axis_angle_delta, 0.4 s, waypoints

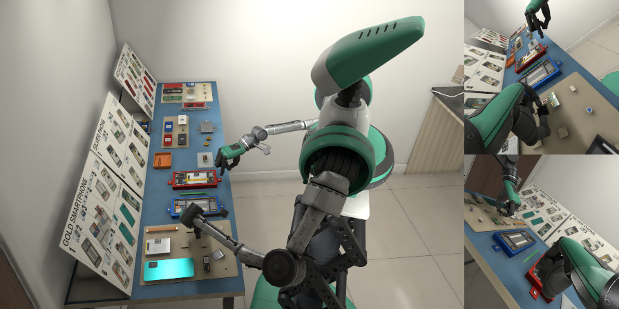R 417 -103 924, 31 31 -90, 65 62 44, 0, tips 21 44 80, 18 48 125, 6 44 74, -10 40 66, -22 39 59. L 424 183 885, -2 -1 -100, -40 92 0, 10, tips 17 -29 107, 18 -63 108, 7 -44 67, -10 -41 60, -21 -40 54. Base. Camera 88 1031 1941, 19 -76 -62, -97 -26 2

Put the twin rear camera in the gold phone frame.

right position: 0.0 0.0 0.0; rotation: 0.77 0.62 0.16 0.1; thumb: 0.0 0.0 0.0; index: 0.0 0.0 0.0; middle: 0.0 0.0 0.0; ring: 0.0 0.0 0.0; little: 0.0 0.0 0.0
left position: 7.6 -8.5 0.2; rotation: -0.37 0.92 -0.16 3.1; gripper: 0.0; thumb: 0.1 -0.4 -0.1; index: 0.1 0.4 -0.2; middle: 0.0 0.0 0.0; ring: 0.0 0.0 0.0; little: 0.1 0.0 0.0
base: 0.0 0.0 0.0
